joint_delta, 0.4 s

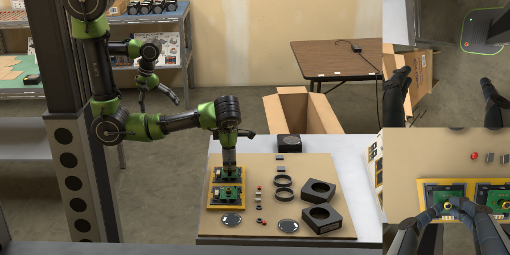R joints -1 -5 107 41 -102 94, 422 -148 988, 1 0 -100, 9 -100 1, 9, tips 0 -13 145, 12 13 146, -12 12 146. L joints 0 -57 145 0 -108 0, 136 220 1031, 34 0 -94, -94 0 -34, 126, tips 0 75 145, 12 -74 147, -12 -74 147. Torso joints 811. Base. Camera 489 -1397 1762, -13 88 -45, 99 11 -6

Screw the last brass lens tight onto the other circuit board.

R503492508500539556491t500508497i500493498m500494498 L500500500500500500500 B500500500
